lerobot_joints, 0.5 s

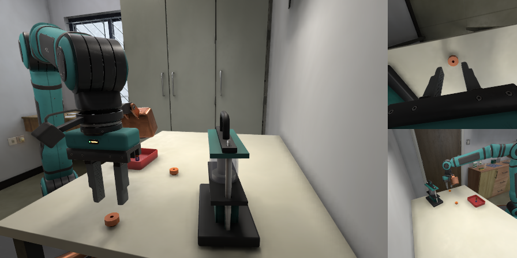R joints 27 12 92 0 76 -126, 699 -318 900, 0 0 -100, -99 -16 0, 37. Camera 961 -565 1090, -36 91 -22, 93 36 -2
{"j1.pos": 26.5, "j2.pos": 11.8, "j3.pos": 91.9, "j4.pos": 0.1, "j5.pos": 75.9, "j6.pos": -125.9, "grip.pos": 34}

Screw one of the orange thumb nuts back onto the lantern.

{"j1.pos": 26.7, "j2.pos": 11.9, "j3.pos": 93.1, "j4.pos": 0.1, "j5.pos": 74.8, "j6.pos": -125.4, "grip.pos": 34}
